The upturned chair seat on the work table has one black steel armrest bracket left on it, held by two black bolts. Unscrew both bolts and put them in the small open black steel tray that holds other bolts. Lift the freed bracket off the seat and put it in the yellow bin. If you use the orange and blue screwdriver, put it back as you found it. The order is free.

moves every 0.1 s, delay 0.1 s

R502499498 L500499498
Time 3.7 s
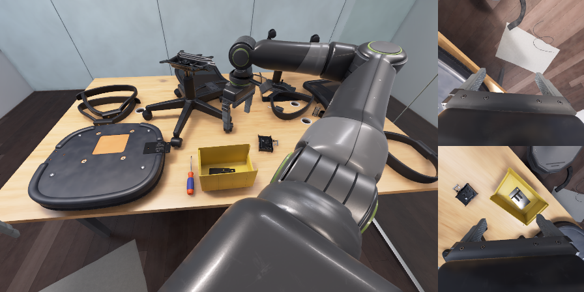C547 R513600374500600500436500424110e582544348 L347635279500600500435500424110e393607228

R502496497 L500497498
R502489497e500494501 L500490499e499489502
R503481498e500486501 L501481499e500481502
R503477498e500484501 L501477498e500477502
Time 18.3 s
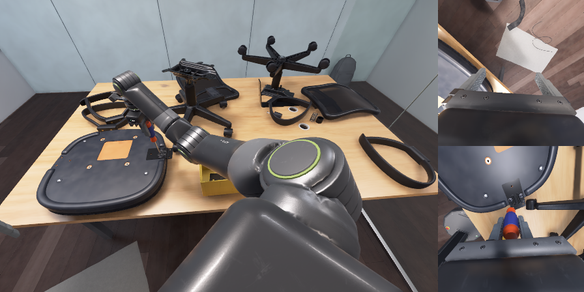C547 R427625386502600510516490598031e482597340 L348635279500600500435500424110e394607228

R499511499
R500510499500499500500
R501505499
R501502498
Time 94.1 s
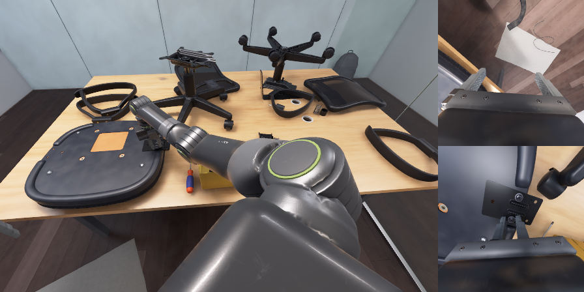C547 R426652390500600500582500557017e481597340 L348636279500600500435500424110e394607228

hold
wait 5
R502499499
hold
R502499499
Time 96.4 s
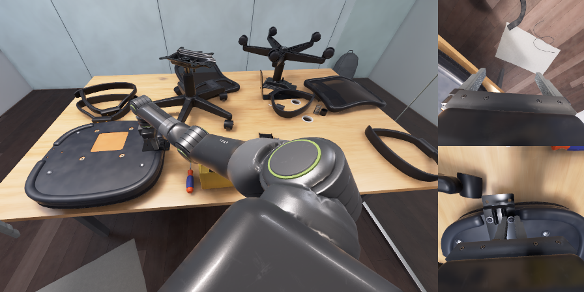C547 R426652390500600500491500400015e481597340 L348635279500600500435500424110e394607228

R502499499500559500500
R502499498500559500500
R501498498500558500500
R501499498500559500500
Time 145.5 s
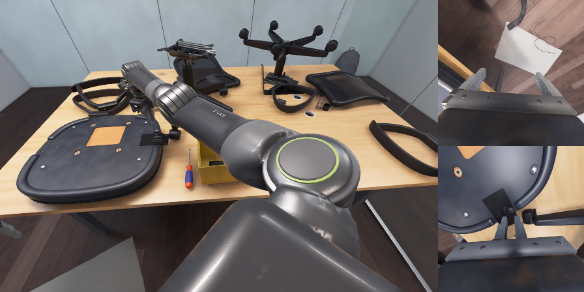C547 R424626403500600500528500596015e473569347 L348637279500600500435500424110e395609228

R504519496e499518499 L501519499e499518502
R503519496e498517499 L501519499e499518502
R503516495e499519500 L501516499e498517502
R503509495e500515500 L500509499e497511503
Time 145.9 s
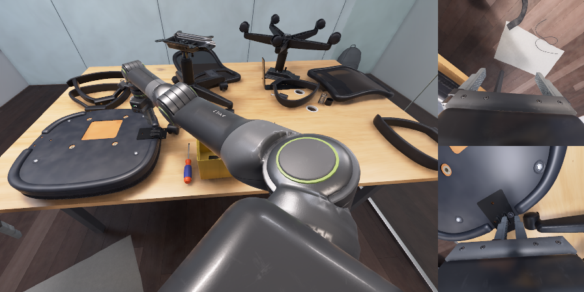C547 R424626403500600500528500596015e473569347 L348637279500600500435500424110e394609228

hold
hold
hold
R503499496
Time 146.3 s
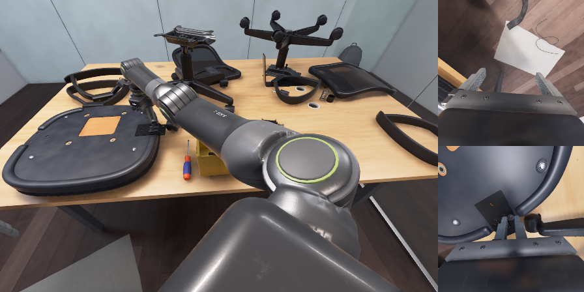C547 R424624403500600500528500596015e473568347 L348635279500600500435500424110e394607228

hold
R504502496 L501500499
R506511494
R506514494
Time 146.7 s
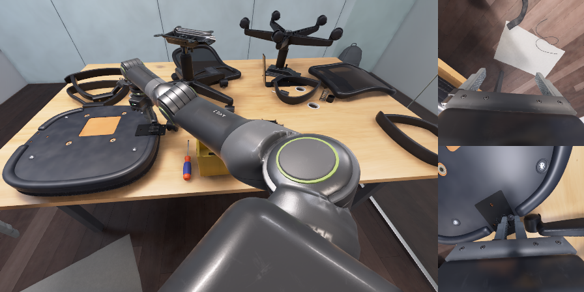C547 R424625403500600500528500596015e474571347 L348635279500600500435500424110e394607228

R504510496500499501500
R503504497
R503501496
hold
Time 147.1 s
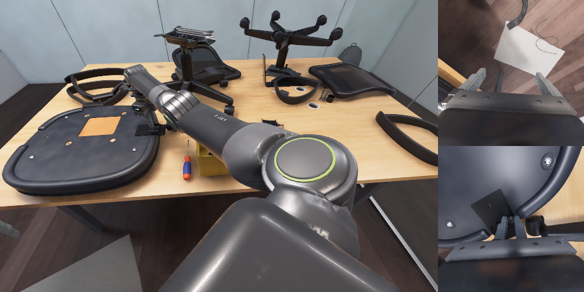C547 R425629402499600500527500596015e475573347 L348635279500600500435500424110e394607228

hold
R503500496500500499485
hold
hold
R504500497
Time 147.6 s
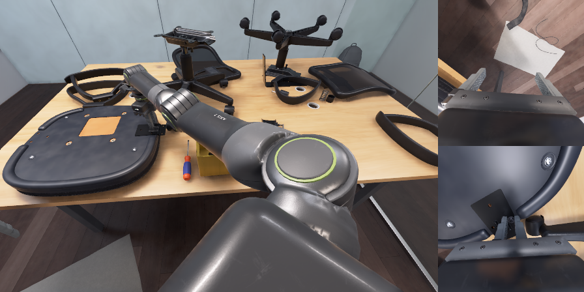C547 R425629402500600500527500596015e474572347 L348635279500600500435500424110e394607228

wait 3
R503500496
hold
hold
R503500496500477500500
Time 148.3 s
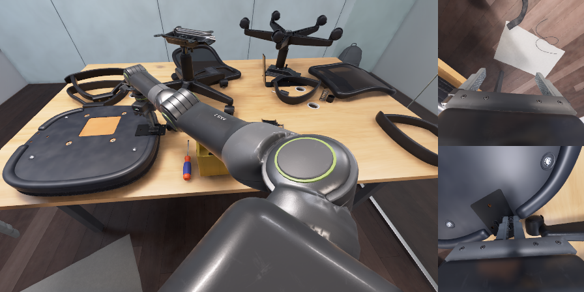C547 R425629402500600500527500596010e474572347 L348635279500600500435500424110e394607228

R503500496500453500500
R503500496500445500500
R503500496500444500500
R503500496500444500500
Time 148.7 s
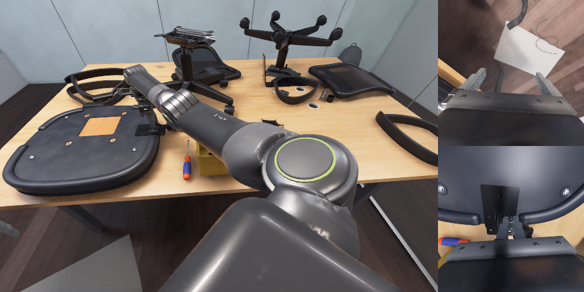C547 R425629402500600500453500588010e474572347 L348635279500600500435500424110e394607228

R503500497500444500500
R503500497500444500500
R503500497500444500500
R503500497500444500500
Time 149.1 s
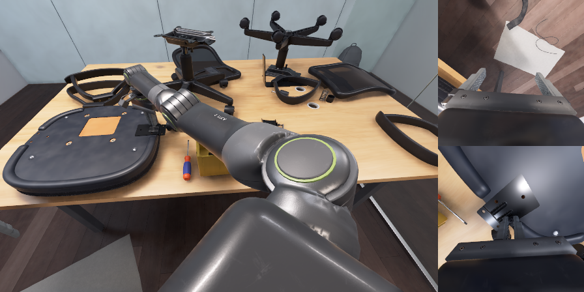C547 R425629402500600500403500524010e474572347 L348635279500600500435500424110e394607228

R503500497500443500500
R503500497500443500500
R503500497500444500500
R503500497501444500500
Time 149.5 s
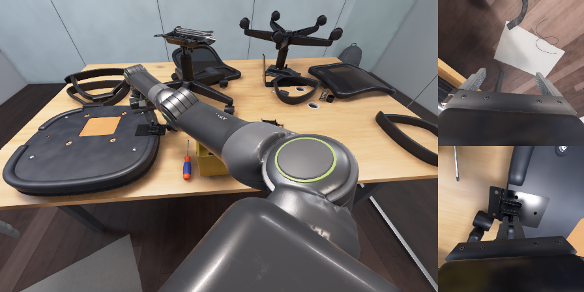C547 R425629402500600499418500443010e474571347 L348635279500600500435500424110e394607228

R503500497501444500500
R503500497500444500500
R503500496500444500500
R503500496500444500500
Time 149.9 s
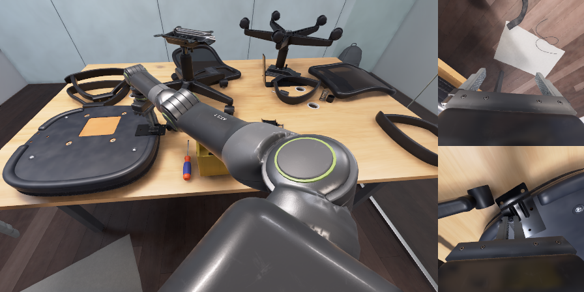C547 R425629402500600500489500401010e475573347 L348635279500600500435500424110e394607228

R503499496500444500500
R503499496500444500500
R503499496500444500500
R503499496500444500500
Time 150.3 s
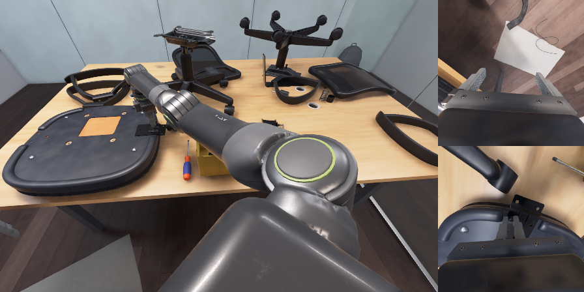C547 R425629402500600500567500426010e475573347 L348635279500600500435500424110e394607228

R503499496500445500500
R503499496500445500500
R503499496500444500510
R503499496500444500505
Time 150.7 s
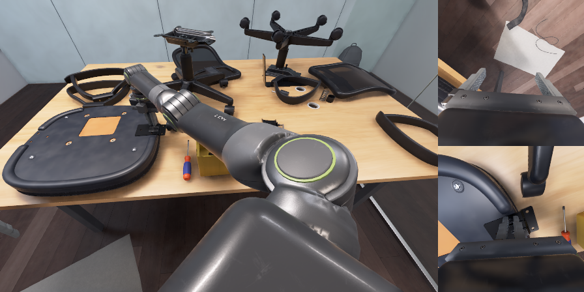C547 R425629402500600500600500501010e475572347 L348635279500600500435500424110e394607228

R503499496500448500500
R503499496500468500500
R502498496500489500500
hold
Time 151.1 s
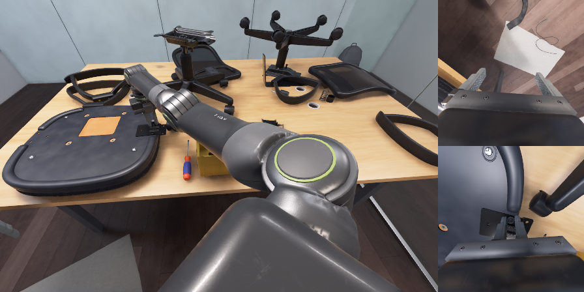C547 R425629402500600500587500549015e474572347 L348635279500600500435500424110e394607228

hold
hold
R503498496
hold
hold
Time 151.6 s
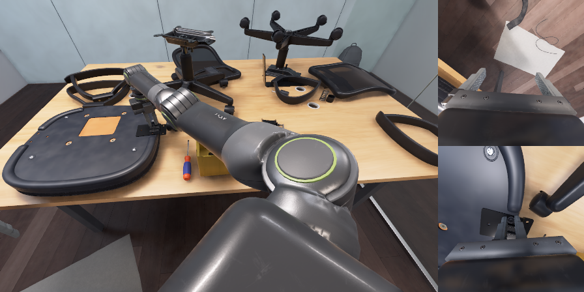C547 R425629402500600500587500549015e474572347 L348635279500600500435500424110e394607228

hold
hold
R503498496500525500500
R503498496500550500500
R503498496501558500500
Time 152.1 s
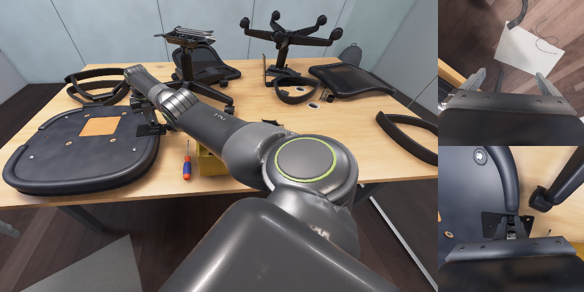C547 R425629402500600499599500514015e474571347 L348635279500600500435500424110e394607228

R503498496501558500500
R503498496500559500500
R503499497500559501500
R503499497500559501500
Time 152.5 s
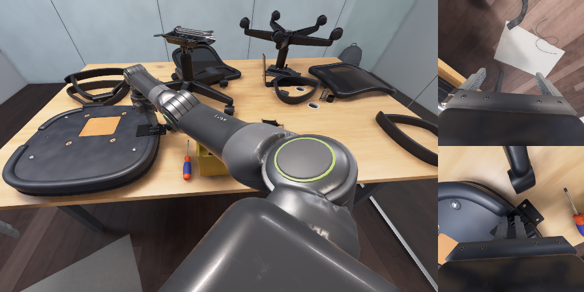C547 R425629402500600500573500432015e475573347 L348635279500600500435500424110e394607228

R503499496500559500500
R502498496500559500500
R502498496500559500500
R503499497500559500500
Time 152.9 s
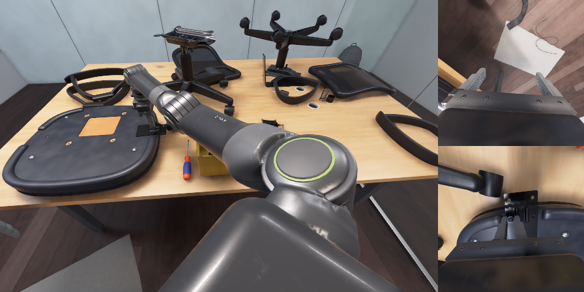C547 R425629402500600500481500402015e475574347 L348635279500600500435500424110e394607228

R503499497500558500500
R503498496500558501500
R502498496500559501500
R503499497500559500500
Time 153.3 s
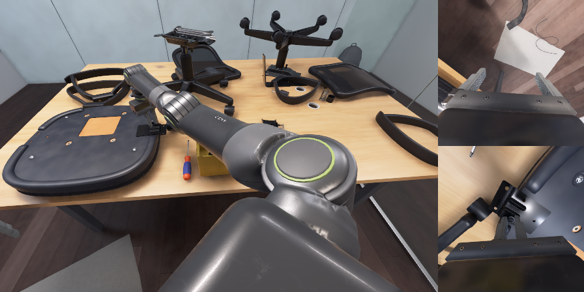C547 R425629402500600500417500444015e475574347 L348635279500600500435500424110e394607228

R502498497500559500500
R502499496500559501500
R503499496500558501500
R503499497500558500500
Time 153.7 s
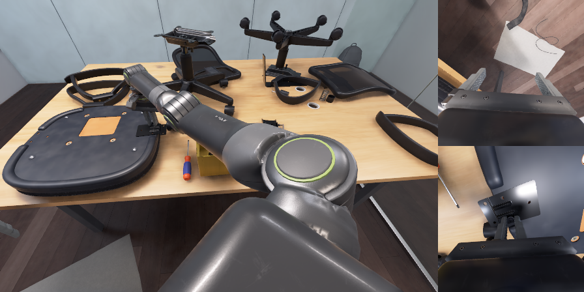C547 R425629402500600500404500529015e475574347 L348635279500600500435500424110e394607228

R502498497500559500500
R502498497500559500500
R503499497500559500500
R503498497500559501500
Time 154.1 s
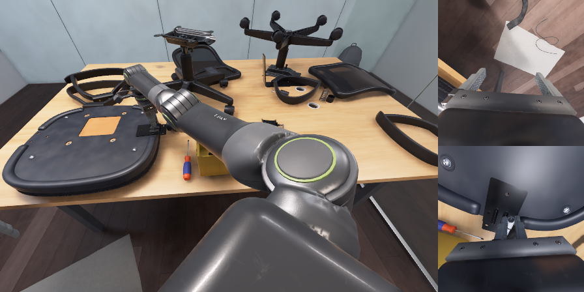C547 R425629402500600500463500593015e474571347 L348635279500600500435500424110e394607228

R503498496500558501500
R503499496500559500500
R503500496500555500485
R502500496500534500500
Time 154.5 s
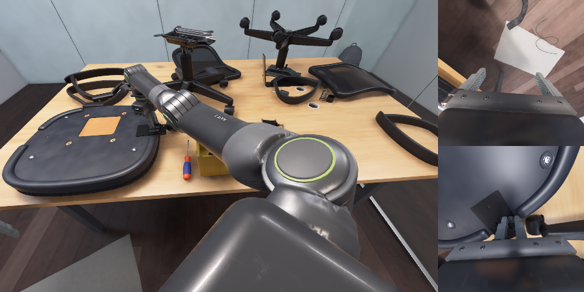C547 R425629402500600500553500585015e475573347 L348635279500600500435500424110e394607228

R503499497
hold
R503499497501500500500
hold
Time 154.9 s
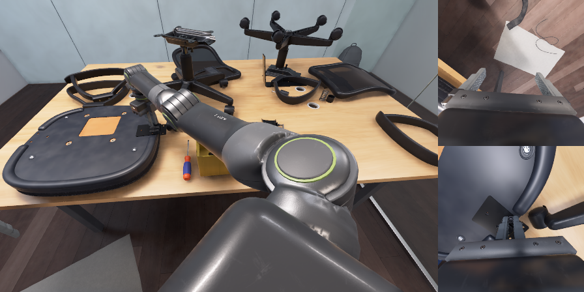C547 R425629402500600500556500583011e475573347 L348635279500600500435500424110e394607228

hold
hold
R502499497500500500500
R502499497500496500500
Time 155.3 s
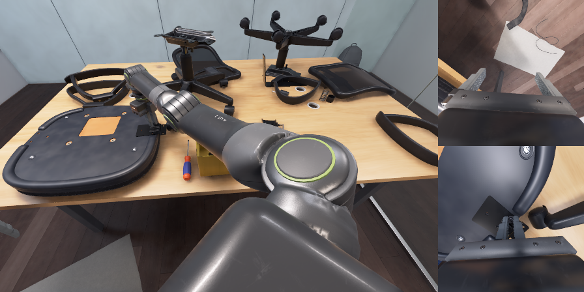C547 R425629402500600500556500583011e474572347 L348635279500600500435500424110e394607228

R502499497500475500500
R503499497500453500500
R503499497501443501500
R503499496500442501500
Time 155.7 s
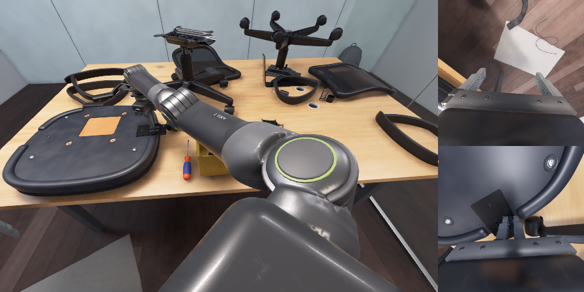C547 R425629402500600500500500600011e475573347 L348635279500600500435500424110e394607228

R502499496500441500500
R502499496501441500500
R503499496500441500500
R503499496500441500500
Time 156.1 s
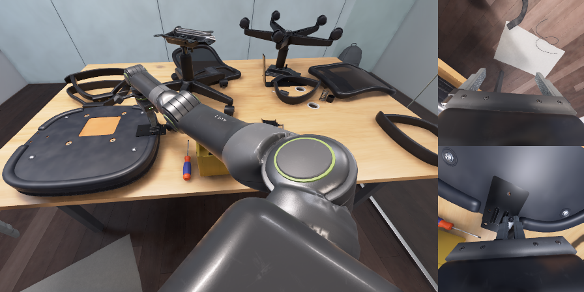C547 R425629402500600500422500563011e475573347 L348635279500600500435500424110e394607228

R503499496500442500500
R503499496500442500500 L501499499
R503499496500441500500
R503499496500441500500
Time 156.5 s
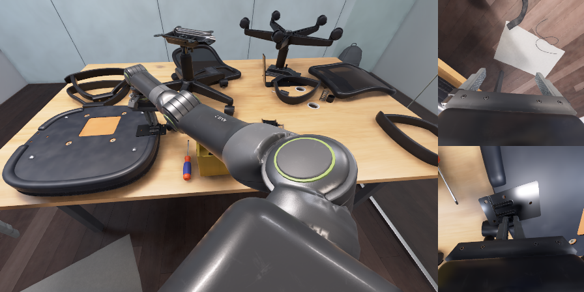C547 R425629402499600500402499479011e475573347 L348635279500600500435500424110e394607228

R503499496500441499500
R503499496500441499500
R503499496500441500500
R503499496500441500500
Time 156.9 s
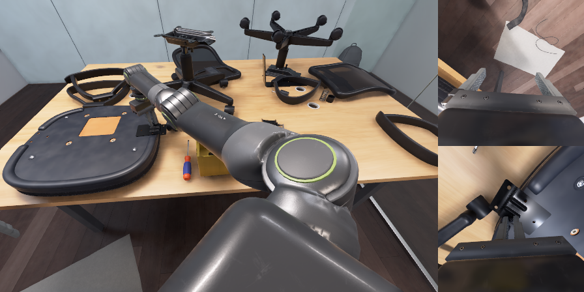C547 R425629402500600500456500410011e474572347 L348635279500600500435500424110e394607228

R503499496501441500500
R503499496501441500500
R503499496500441500500
R503499496500442500500
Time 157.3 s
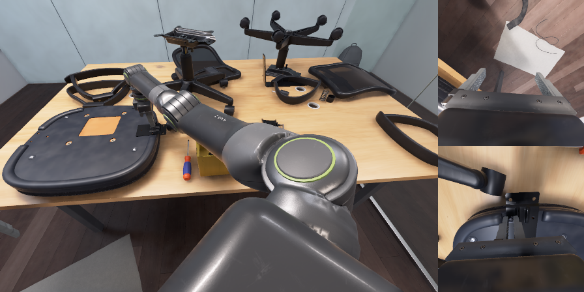C547 R425629402500600500543500410011e475573347 L348635279500600500435500424110e394607228

R503499497500442500500
R503499497500441500500
R503499497501441500500
R503499497501441500510
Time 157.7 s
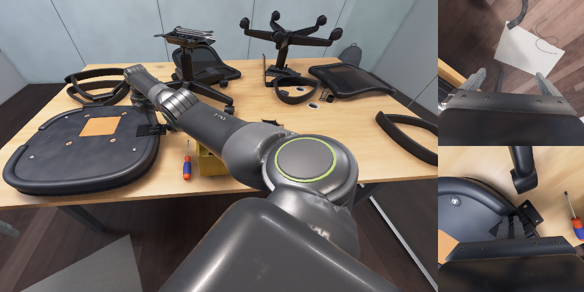C547 R425629402500600500597500476011e475572347 L348635279500600500435500424110e394607228

R503499497500441500505
R503499497500445500500
R503499497500466500500
hold
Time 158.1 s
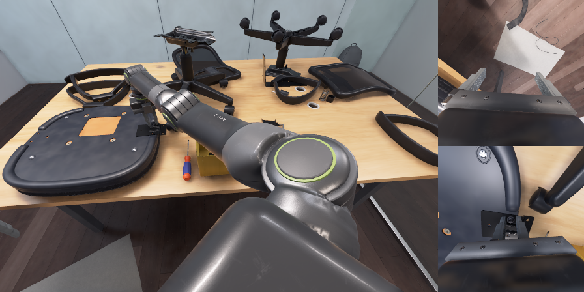C547 R425629402500600500588500548016e474572347 L348635279500600500435500424110e394607228

hold
hold
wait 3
R503498496500524500500
R503498496500549500500
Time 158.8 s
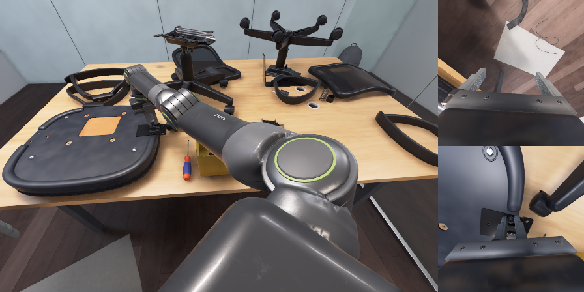C547 R425629402500600500590500544016e474572347 L348635279500600500435500424110e394607228

R503498496501558500500
R503498496501559500500
R502499496500559501500
R502499497500559501500
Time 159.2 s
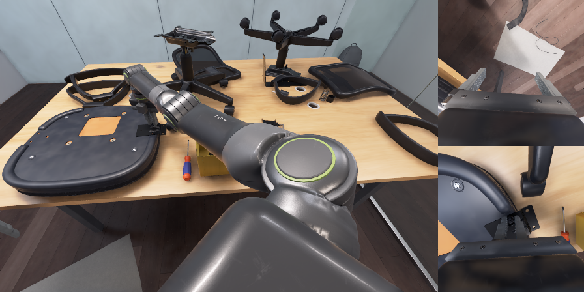C547 R425629402500600500592500460016e475574347 L348635279500600500435500424110e394607228

R503499497500559500500
R503498497500559500500
R503498496500558500500
R503498496500558500500
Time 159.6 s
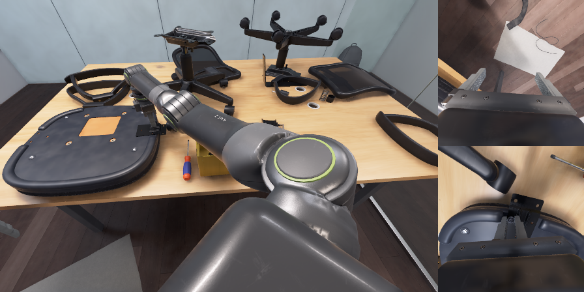C547 R425629402500600500526500403016e475573347 L348635279500600500435500424110e394607228

R503499496500559500500
R502499497500559501500
R502498497500559501500
R503498497500559500500
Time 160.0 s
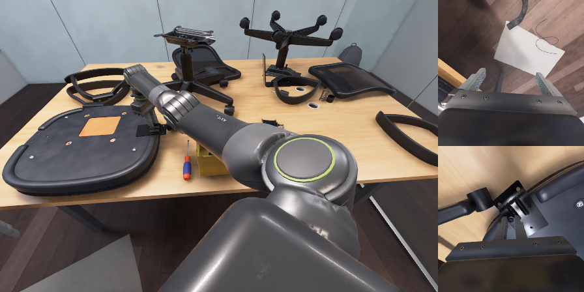C547 R425629402500600500441500419016e475573347 L348635279500600500435500424110e394607228

R503498496500559500500
R503499496500559500500
R503499496499558501500
R502498496500558501500
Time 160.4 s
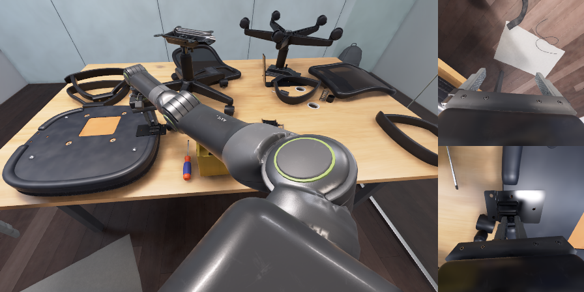C547 R425629402500600500400500507016e475573347 L348635279500600500435500424110e394607228

R503499497500559500500
R502498497500559500500
R503498497500559500500
R503499496500559500500
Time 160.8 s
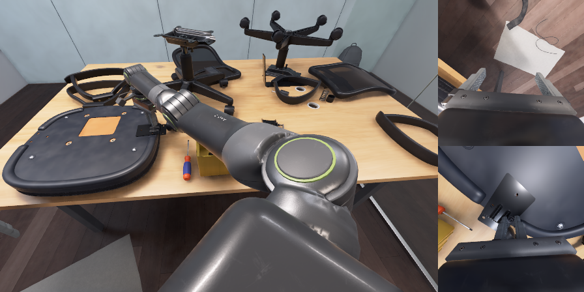C547 R425629402500600500434500576016e475572347 L348635279500600500435500424110e394607228

R503498496500558500500
R503498496500558500500
R503499497501559500500
R502500497501555500485
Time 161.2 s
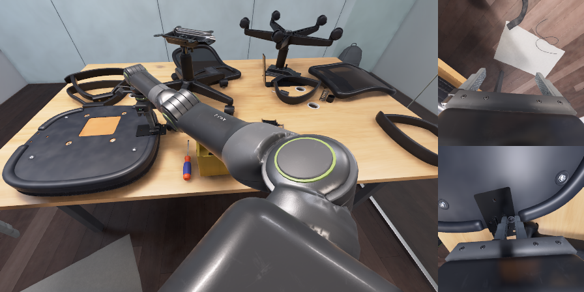C547 R425629402500600500518500598016e475573347 L348635279500600500435500424110e394607228

R502500496500534501500
R503499496500512501500
hold
hold
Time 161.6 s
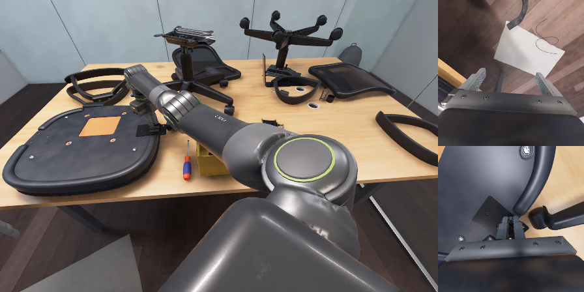C547 R425629402499600500556500583010e475574347 L348635279500600500435500424110e394607228

hold
hold
hold
R503499496500475499500
R503499496500450499500
